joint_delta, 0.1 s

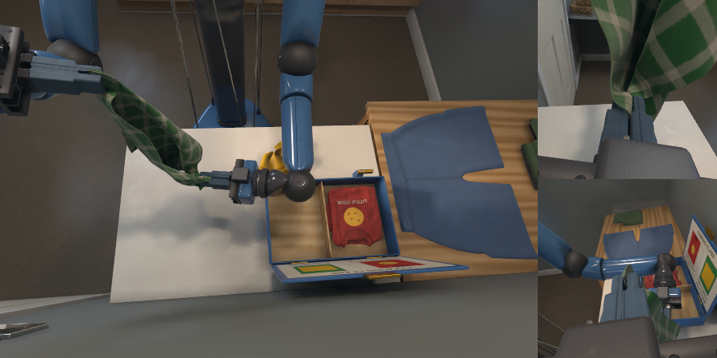R joints 17 36 110 98 -114 -35, 499 -132 628, -7 96 -27, 100 7 0, 3. L joints -4 24 66 78 -97 -96, 541 -30 319, -17 -96 -21, -98 19 -9, 6. Torso joints 832. Base. Camera 751 64 947, -31 9 -95, 6 100 7

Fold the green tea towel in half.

R525486494495494479497 L521475587466500530497 B500500500
